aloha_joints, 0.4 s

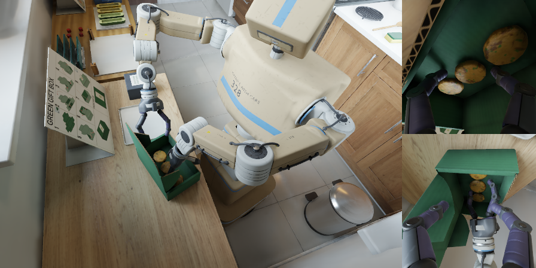R joints 104 40 -96 108 -52 6 -15, 448 -105 887, 22 55 -80, -98 9 -20, 73, tips 0 -44 146, 0 46 147. L joints 98 -2 -105 81 -61 -6 41, 444 -15 769, 23 -23 -95, 68 73 -1, 76, tips 0 47 146, 0 -46 147. Torso joints 381. Base. Camera 616 365 1608, -37 -44 -82, -83 56 7
[1.706, -0.034, -1.838, 1.419, -1.059, -0.098, 0.708, 0.60, 0.000, 0.047, 0.146, 0.000, -0.046, 0.147, 1.816, 0.692, -1.672, 1.891, -0.900, 0.110, -0.262, 0.58, 0.000, -0.044, 0.146, 0.000, 0.046, 0.147, 0.381, 0.000, 0.000, 0.000]

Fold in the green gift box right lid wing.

[1.693, -0.049, -1.852, 1.405, -1.058, -0.110, 0.711, 0.62, 0.000, 0.046, 0.146, 0.000, -0.047, 0.148, 1.774, 0.595, -1.666, 1.827, -0.844, -0.026, -0.246, 0.60, 0.000, -0.046, 0.146, 0.000, 0.046, 0.147, 0.381, 0.000, 0.000, 0.000]
